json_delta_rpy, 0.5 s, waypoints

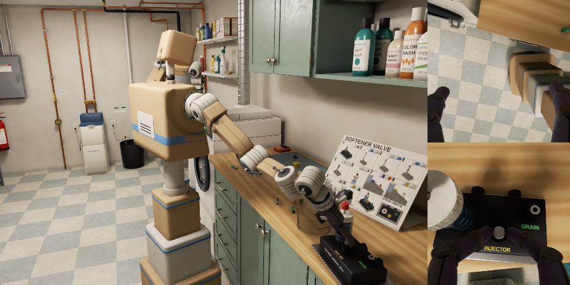R 173 -825 104, 50 -21 -84, -39 -92 0, 16, tips 0 -16 146, 0 16 147. L 365 367 275, 0 0 -100, 0 -100 0, 126, tips 0 75 146, 0 -74 147. Base. Camera -613 -1334 642, 52 82 -26, 84 -54 -2

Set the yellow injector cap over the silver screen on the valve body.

{"right": {"position": {"x": -11.9, "y": 43.5, "z": 43.5}, "rotation": {"roll": -0.4, "pitch": -0.9, "yaw": -6.7}, "grip": 0.38, "thumb": {"thumb_x": 0.0, "thumb_y": -15.9, "thumb_z": 0.1}, "index": {"index_x": 0.0, "index_y": 16.0, "index_z": 0.0}}, "left": {"position": {"x": 0.1, "y": 0.0, "z": 0.0}}, "base": {"forward": -0.1, "left": -0.1, "turn_left": 0.0}}
